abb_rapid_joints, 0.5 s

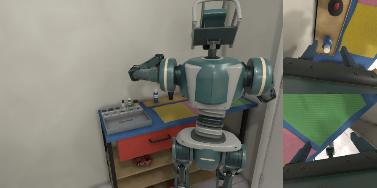R joints 48 23 -31 82 42 -115 28, 530 -221 103, 0 0 -100, 0 -100 0, 110. L joints 72 52 -63 82 77 -101 -31, 521 350 168, -1 0 -100, -83 -55 0, 64. Torso joints 386. Base. Camera -948 68 685, 89 27 -37, 27 -96 -6
T_ROB_R: MoveAbsJ [47.9,22.6,-31.2,82.5,41.6,-114.6,27.7], vmax, fine, tool0;
T_ROB_R: g_MoveTo 110.0;
T_ROB_L: MoveAbsJ [72.0,52.0,-63.2,81.8,77.3,-100.7,-30.6], vmax, fine, tool0;
T_ROB_L: g_MoveTo 64.1;
Set_torso [386.2];
Set_base [0.0,0.0,0.0];

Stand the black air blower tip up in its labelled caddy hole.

T_ROB_L: MoveAbsJ [73.5,35.8,-65.5,67.6,72.2,-98.1,-28.9], vmax, fine, tool0;
T_ROB_L: g_MoveTo 71.8;
